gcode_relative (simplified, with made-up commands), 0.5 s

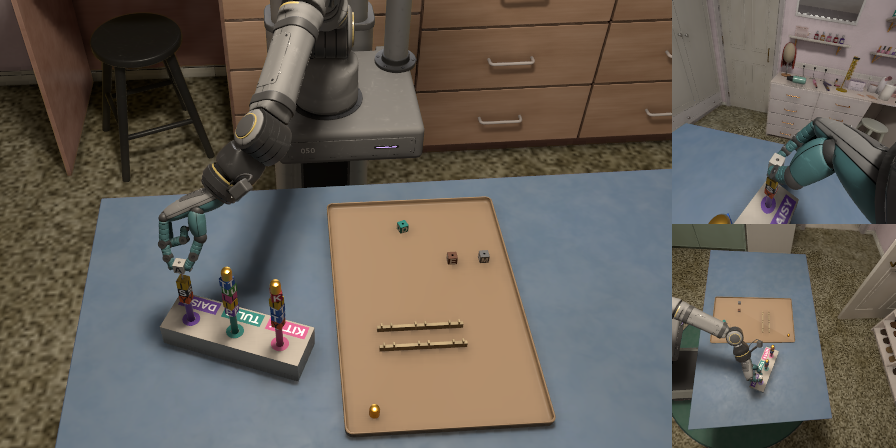R 604 -245 1007, 56 -12 -82, -21 -98 0, 4, tips 13 28 104, 13 51 106, 6 38 53. Base. Camera 1371 -81 1852, -70 5 -71, 8 100 0

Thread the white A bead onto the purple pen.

G91 G1 X0.2 Y0.2 Z-12.8 A0.0 B0.0 C0.0 S0.0
